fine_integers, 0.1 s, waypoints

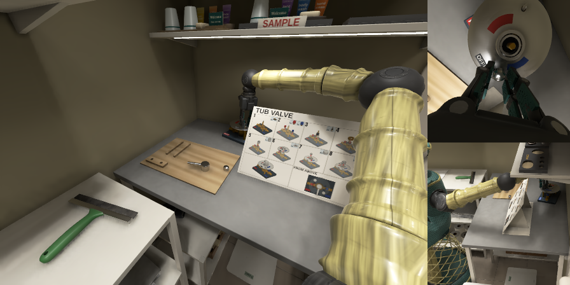R 749 -616 123, 0 -1 -100, -41 -91 1, 28. Base. Head -30 31. Camera 128 -46 496, 74 -43 -52, -51 -86 0
74900,-61584,12335,30638,-6622,75,2807,0,0,0,-5303,5409

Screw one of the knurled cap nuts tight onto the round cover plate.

74929,-61673,12050,31324,-2023,-45,2809,23,1,-9,-5301,5408
